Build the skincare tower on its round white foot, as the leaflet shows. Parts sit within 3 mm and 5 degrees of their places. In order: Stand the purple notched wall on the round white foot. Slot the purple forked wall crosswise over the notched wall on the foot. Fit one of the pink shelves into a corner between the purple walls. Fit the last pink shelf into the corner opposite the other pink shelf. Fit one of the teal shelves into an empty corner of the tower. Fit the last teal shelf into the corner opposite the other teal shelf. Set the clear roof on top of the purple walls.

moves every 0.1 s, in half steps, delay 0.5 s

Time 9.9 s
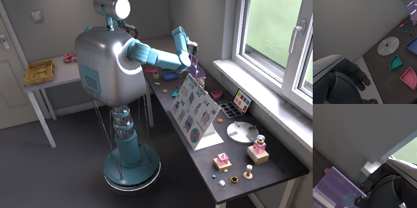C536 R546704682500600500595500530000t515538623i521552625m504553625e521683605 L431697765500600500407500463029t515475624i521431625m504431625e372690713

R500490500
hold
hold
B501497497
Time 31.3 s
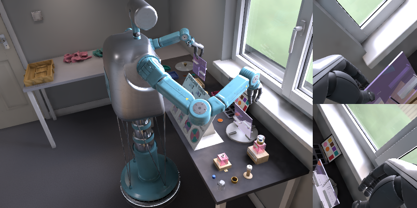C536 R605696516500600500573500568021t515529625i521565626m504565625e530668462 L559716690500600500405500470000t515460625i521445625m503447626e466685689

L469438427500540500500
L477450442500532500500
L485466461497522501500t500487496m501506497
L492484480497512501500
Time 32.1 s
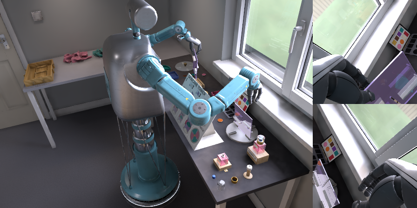C536 R605696516500600500573500568021t515529625i521565626m504565625e530668462 L550697668501600502401500512000t515460625i521445625m503447626e464679693

B501495487
B502488473
L501498496 B504482459
B504477447
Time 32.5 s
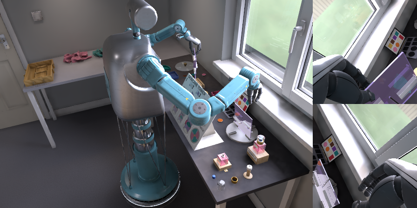C536 R605696516500600500573500568021t515529625i521565626m504565625e530668462 L549696666500600501401500515000t515460625i521445625m504447626e465679694

B504474439
B505471433
B505470429
B505470428
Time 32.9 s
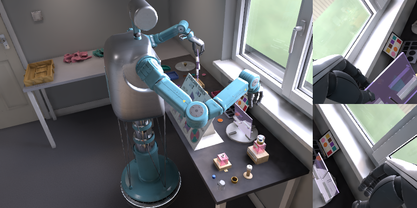C536 R603696504500600499577500564021t515529625i521565626m504565625e527668457 L556696658500600500402500521000t515460625i521445625m504447626e471679691

Lt499487495 B504471431
B504473438
B504477446
B504482456
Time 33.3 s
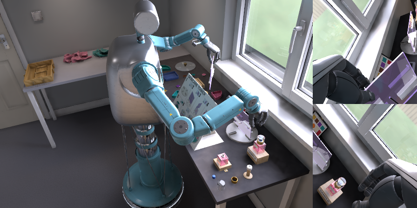C536 R593696465500600500588500548021t515529625i521565626m504565625e510668435 L577696625500600501408500539000t515460625i521445625m504447626e498679675

B503487469
B501493483
hold
hold
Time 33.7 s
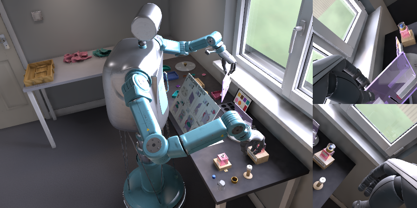C536 R574696426500600500596500529021t515529625i521565626m504565625e486668413 L591696586500600501418500557000t515460625i521445625m504447626e525679651

hold
hold
hold
hold
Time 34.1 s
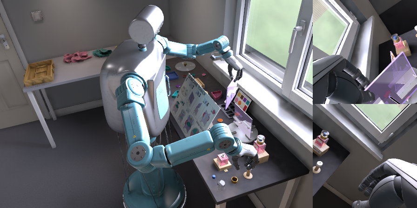C536 R564696412500600500598500521021t515529625i521565626m504565625e473668405 L594696570501600501423500564000t515460625i521445625m504447626e536679637

hold
hold
L504480491500506500500
L507460478500514500500
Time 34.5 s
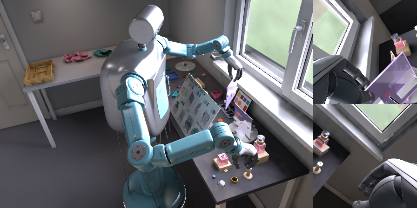C536 R565696413500600500598500521021t515529625i521565626m504565625e473668405 L594696571501600501423500564000t515460625i521445625m504447626e535679637

L515446458500526500500
L523444437500538500500
L528460422500548500500
L530484413500554500500
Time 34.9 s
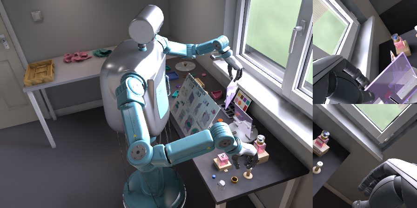C536 R564696413500600500598500521021t515529625i521565626m504565625e473668405 L594695570501600500424500565000t515460625i521445625m504447626e536678637

L532508415500554498500
L530524422500550498500
L521524440500538498500
L514516460500526498500
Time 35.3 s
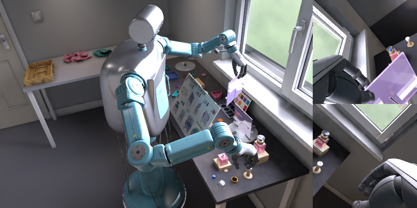C536 R564696413500600500598500521021t515529625i521565626m504565625e473668405 L598685560501600500439500579000t515460625i521445625m504447626e544675629

L506508480
hold
L500500500t498488495i500508496m501507496
hold
